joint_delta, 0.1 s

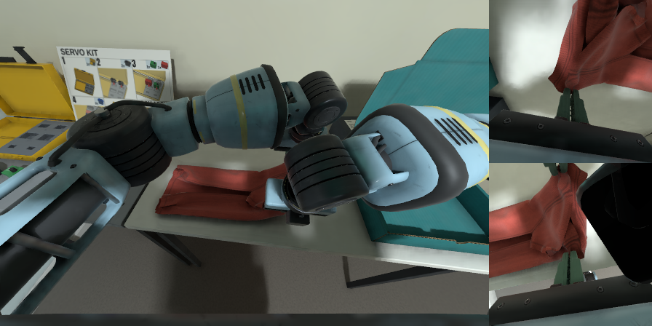R joints 127 30 -89 134 77 -96 110, 401 -97 76, 27 -4 -96, -13 -99 0, 2. L joints 124 -9 -85 71 74 -91 -108, 546 -130 85, 25 -2 -97, 12 99 1, 4. Torso joints 278. Base. Head 0 49. Camera 231 0 426, 66 0 -75, 0 -100 0

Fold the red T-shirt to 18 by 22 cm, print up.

R518477517481529492503498 L515521513520513484496499
